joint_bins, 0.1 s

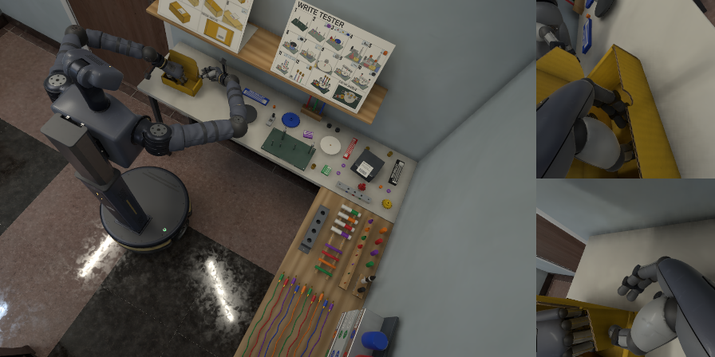R joints 75 44 -91 79 134 -36 29, 603 -82 895, -31 87 -38, 91 17 -37, 39, tips 14 21 124, 23 75 125, 7 75 125, -10 40 66, -21 39 59. L joints 83 35 -103 98 78 -32 -17, 547 32 819, 27 0 -96, -18 98 -5, 22, tips 16 -29 124, 23 -65 125, 7 -66 126, -10 -40 66, -22 -39 60. Torso joints 630. Base. Camera -424 -790 2324, 42 9 -90, 44 -89 12

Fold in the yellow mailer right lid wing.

129 126 127 129 126 130 131 103 128 131 127 128 128 128 128 128 128 128 128 128 128 128 128 128 128 128 128 128 128 128 101 128 128 128 128 128 128 128 128 128 128 128 128 128 128 128 128 128 128 128
